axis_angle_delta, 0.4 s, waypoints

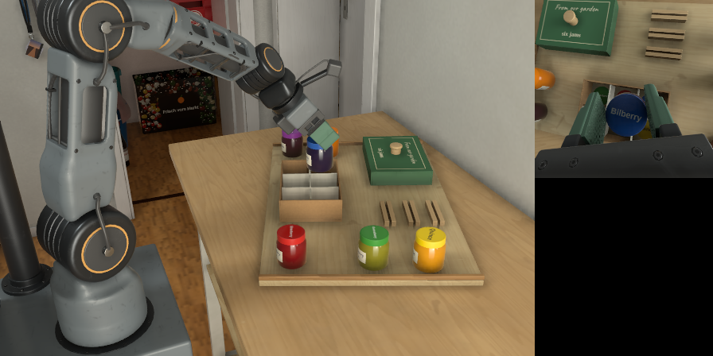R 520 140 169, 65 -5 -76, -10 -99 -3, 47. Camera 77 -798 613, 29 84 -46, 94 -35 -4

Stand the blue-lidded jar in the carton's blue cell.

position: -0.4 -3.8 -2.4; rotation: -0.38 0.56 -0.74 3.4; gripper: 3.8
